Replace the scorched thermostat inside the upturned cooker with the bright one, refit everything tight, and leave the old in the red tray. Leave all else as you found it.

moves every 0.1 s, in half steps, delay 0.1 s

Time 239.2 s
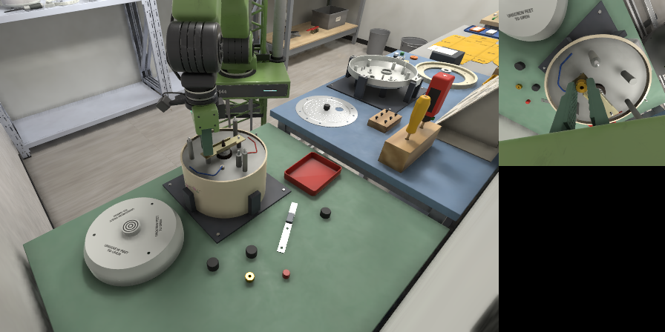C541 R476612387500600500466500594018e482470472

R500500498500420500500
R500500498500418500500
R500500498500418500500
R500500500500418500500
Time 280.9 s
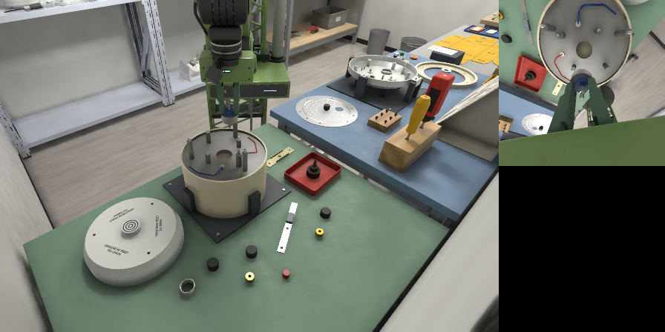C541 R488596401500600501400500502022e489458492

R485558465
R495556490
R500544502
R500534500
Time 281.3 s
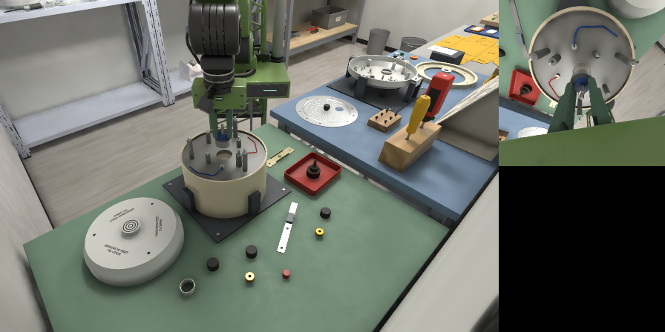C541 R485608395500600500400500502022e487465480

R500520500
R500510500
hold
R502502500
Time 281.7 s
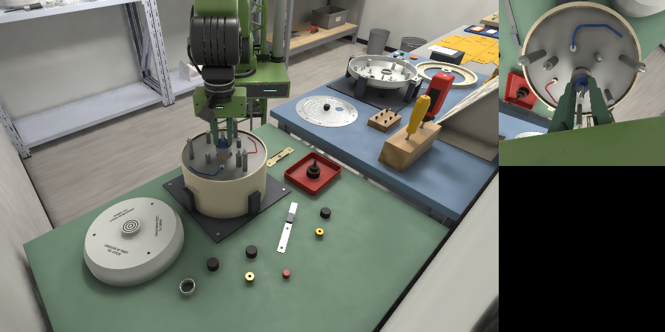C541 R485612395500600500400500502022e487467477

hold
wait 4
R498502500
hold
R500504500
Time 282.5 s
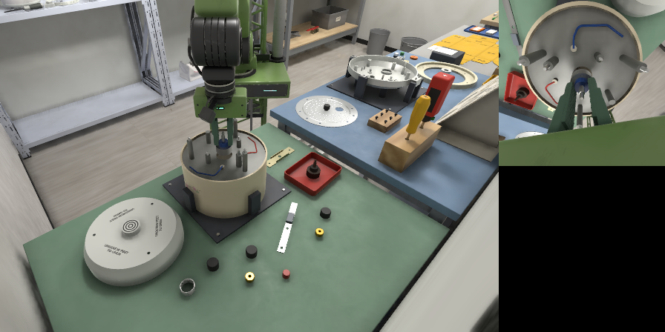C541 R485612395500600500400500502022e487467477

R500508502
R500510500
R500510500
R500512500
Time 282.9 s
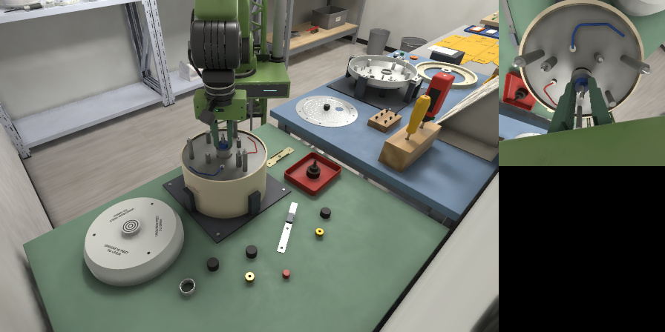C541 R485614395500600500400500502022e487467476

R500512500
R500510500
R500510500
R500510500
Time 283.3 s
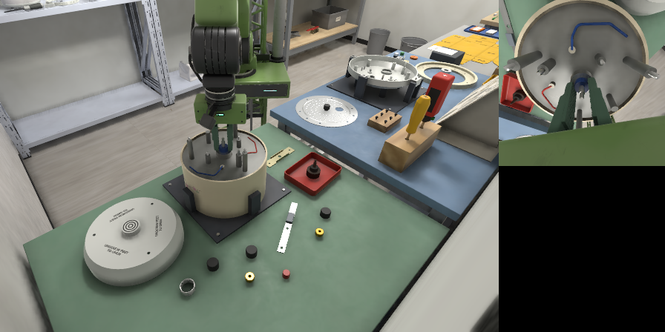C541 R485616395500600500400500502022e487468474

R500508500
R500504500
hold
hold
R500500500
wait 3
R500500500500500500518
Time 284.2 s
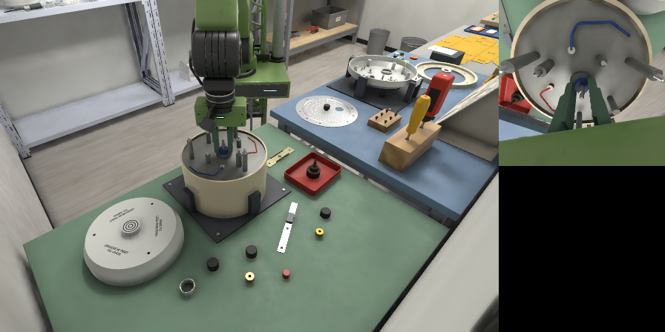C541 R485618395500600500400500502022e487469473

hold
hold
hold
hold
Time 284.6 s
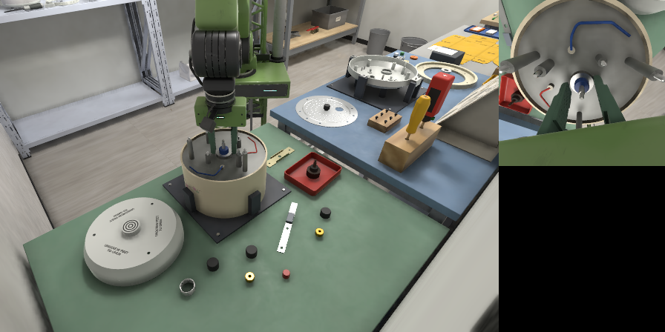C541 R485618395500600500400500502040e486469473

hold
R500478500
R500454498
R499428494
R496422478
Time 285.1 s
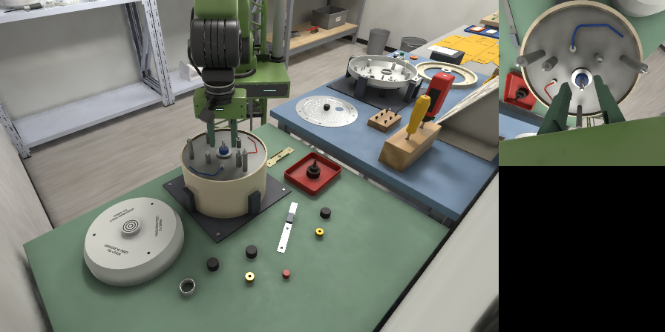C541 R485611395500600500400500502040e487467476

R486442441
R479476404
R475500384
R473500384
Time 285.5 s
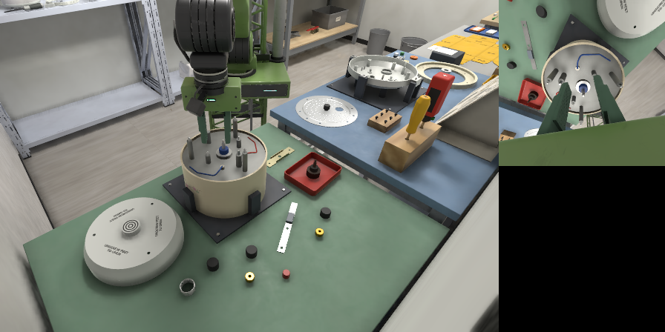C541 R482601380500600500400500501040e485468475

R473502382
R475504382
R475504382
R475506384
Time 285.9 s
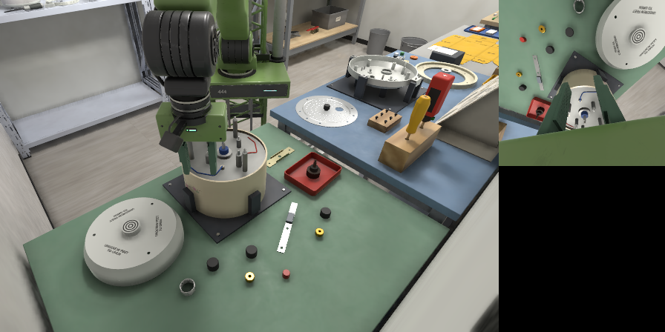C541 R476600355500600501400500501040e482481458

R475520386
R476536392
R479566410
R484592433
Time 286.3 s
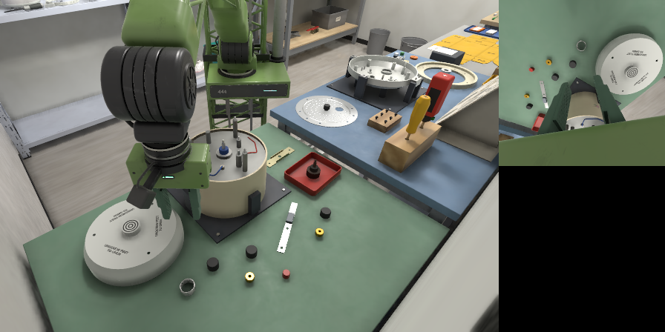C541 R471606331500600501400500502040e479499440

R490608461
R496614482
R500608496
R500594500
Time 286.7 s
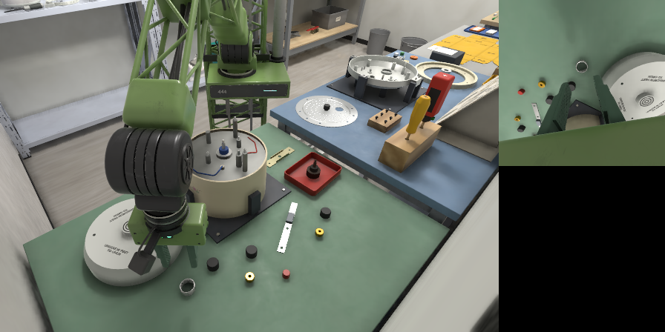C541 R469629323500600501400500502040e477515428

R500570502
R500548502
R500526500
R500514500
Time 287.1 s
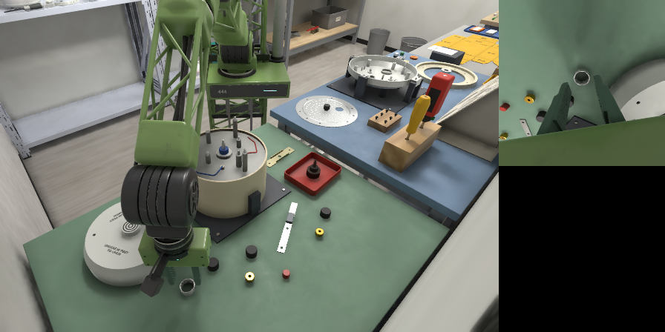C541 R469643323500600500400500502040e477522424

R500506500
hold
hold
hold
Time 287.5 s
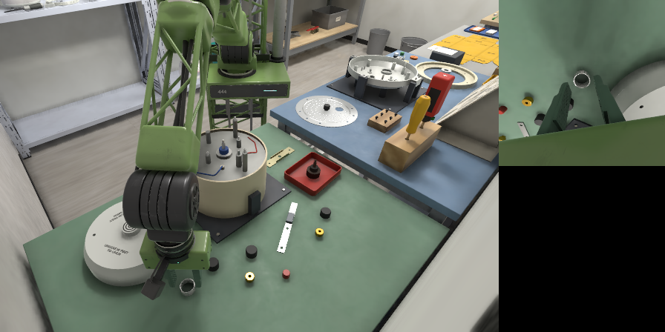C541 R469644323500600500400500502040e477523423

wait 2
R500512500
R500524500
R500528498
R500522500
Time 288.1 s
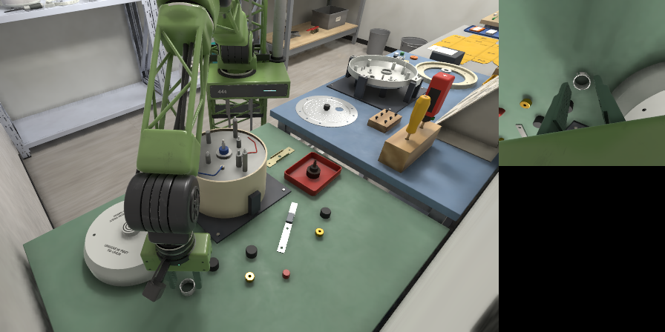C541 R469647323500600500400500502040e477524422

R500518500
R500512500
hold
R500502500
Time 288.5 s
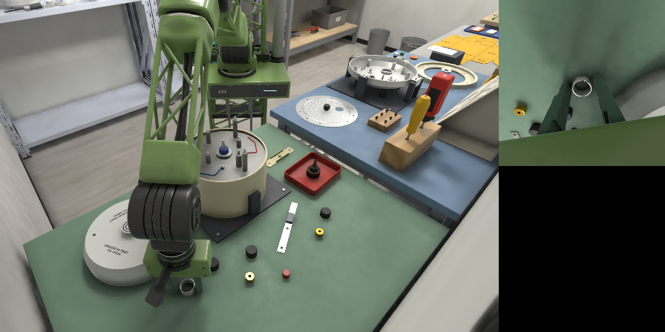C541 R469651323500600500400500502040e477526421

hold
hold
hold
R500500500500500500486
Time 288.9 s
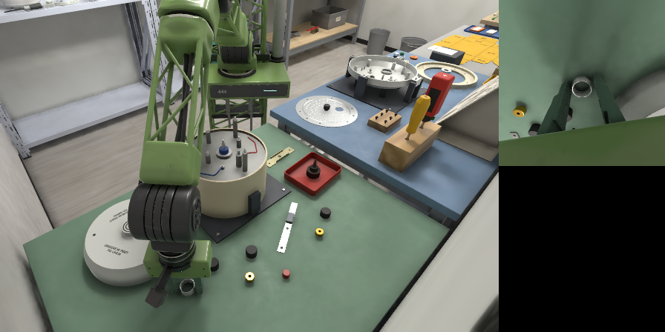C541 R469651323500600500400500502040e477527421

hold
hold
hold
hold
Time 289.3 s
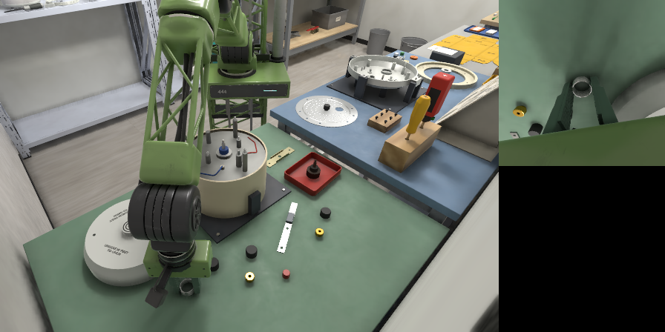C541 R469651323500600500400500502030e477526421

R500500500500500500495
hold
hold
R500470500
R500438500
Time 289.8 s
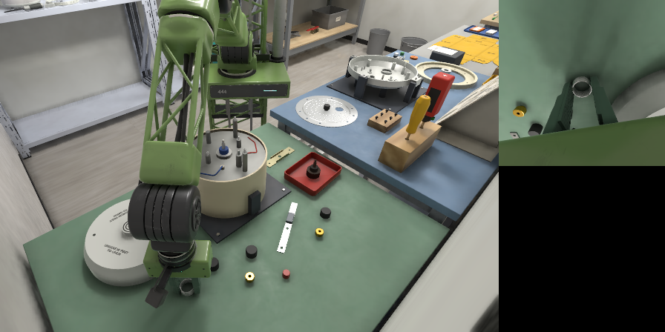C541 R469651323500600500400500502030e477527421

R500410502
R500400500
R500390500
R500386504
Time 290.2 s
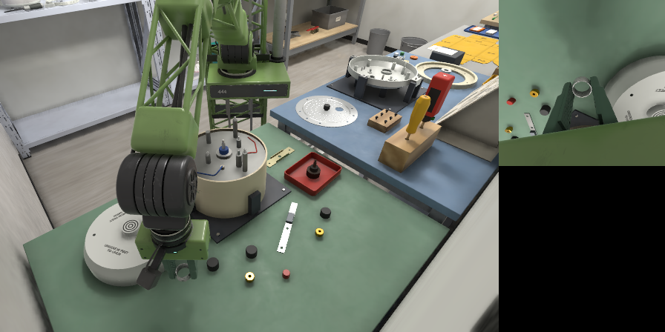C541 R469633323500600500400500502030e477518426

R504390518
R509394535
R514414563
R518438587
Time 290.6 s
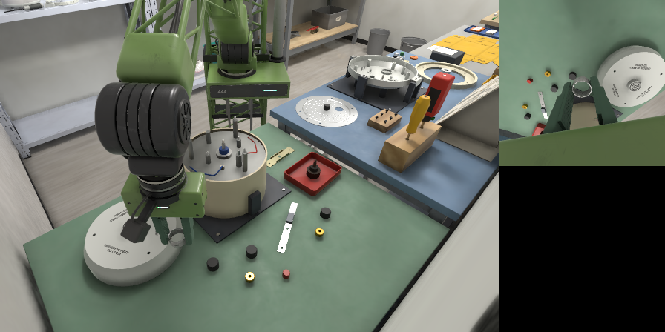C541 R470609327500600500400500502030e478505435

R522466602
R524486608
R525496612
R525498612
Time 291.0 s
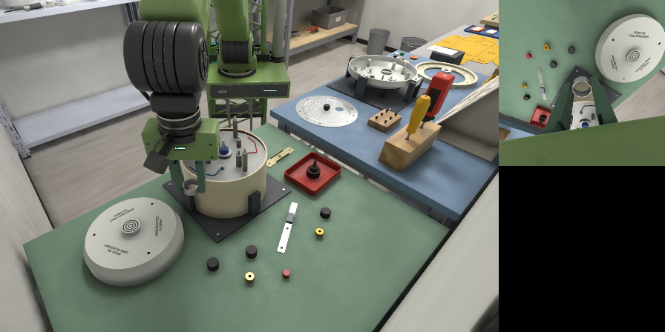C541 R475601348500600499400500501030e481486452

R525500612
R527500612
R527498612
R524502608
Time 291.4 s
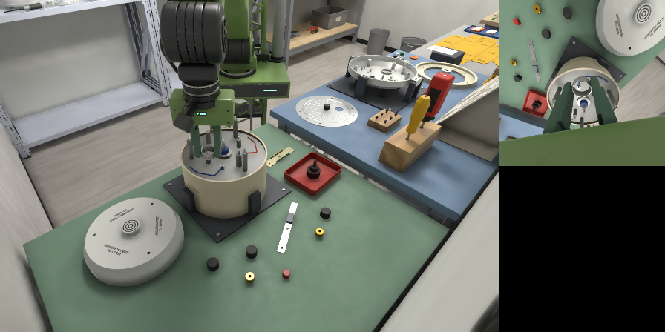C541 R480600373500600499400500502030e484472469

R519518595
R515534573
R510544539
R503544512
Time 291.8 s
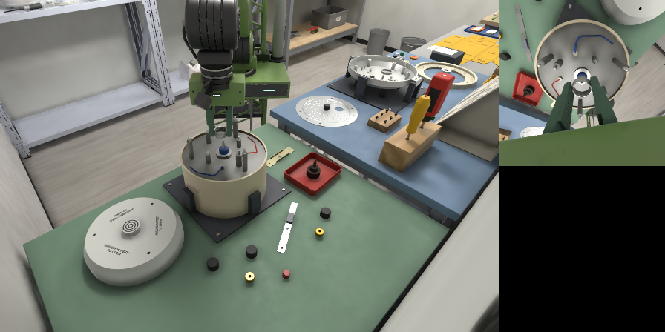C541 R485604393500600499400500502030e486464480

R500540500
R500530498
R500518500
R500512500
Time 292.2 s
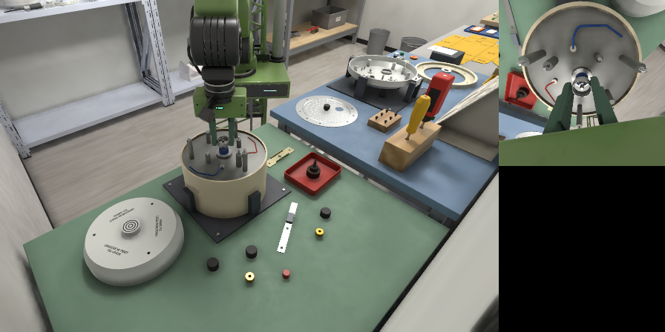C541 R485612395500600500400500502030e487467476

hold
hold
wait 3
R500502500
hold
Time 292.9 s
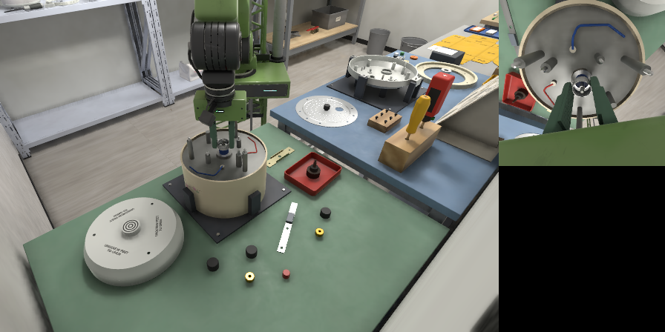C541 R485614395500600500400500502030e487467475

hold
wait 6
R500504500
R500508500
R502512500
